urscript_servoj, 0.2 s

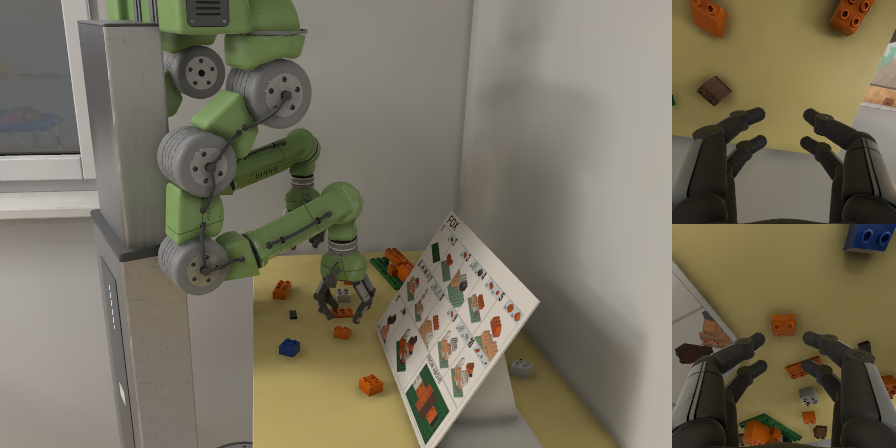R joints -4 -53 35 124 143 123 10, 261 -161 51, 11 11 -99, -68 74 0, 42, tips 18 -28 147, 18 29 147, -18 29 147, -18 -29 147. L joints -1 -55 76 83 49 -133 36, 342 193 75, 0 0 -100, -97 25 1, 42, tips 19 29 147, 18 -29 147, -18 -29 147, -18 28 146. Torso joints 685. Base. Camera -354 -1172 654, 48 82 -33, 87 -50 1
servoj([-0.0662, -0.9183, 0.6064, 2.1675, 2.4930, 2.1517, 0.1695]) # right
rq_move(171) # right
set_thumb([0.018, -0.028, 0.147]) # right
set_index([0.018, 0.029, 0.147]) # right
set_middle([-0.018, 0.029, 0.147]) # right
set_ring([-0.018, -0.029, 0.147]) # right
servoj([-0.0202, -0.9520, 1.3305, 1.4573, 0.8573, -2.3300, 0.6292]) # left
rq_move(170) # left
set_thumb([0.019, 0.029, 0.147]) # left
set_index([0.018, -0.029, 0.147]) # left
set_middle([-0.018, -0.029, 0.147]) # left
set_ring([-0.018, 0.028, 0.146]) # left
set_torso([0.685])
set_base([0.000, 0.000, 0.0000])

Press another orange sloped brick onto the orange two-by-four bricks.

servoj([-0.0693, -0.9118, 0.6008, 2.1593, 2.4935, 2.1453, 0.1756]) # right
rq_move(172) # right
set_index([0.018, 0.030, 0.147]) # right
rq_move(171) # left
set_base([0.000, 0.000, 0.0004])
